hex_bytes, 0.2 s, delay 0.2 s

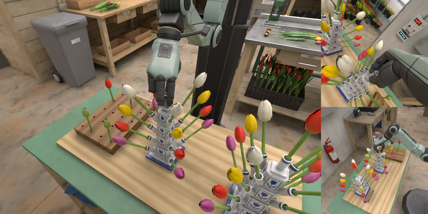R 13 329 421, -6 100 1, -23 -1 -97, 8, tips 20 42 149, 31 68 150, 8 69 149, -13 51 70. Camera 1431, -1 66 76, 100 2 0

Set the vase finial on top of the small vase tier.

806801841800800800FFF800800800800800800800800800800800800
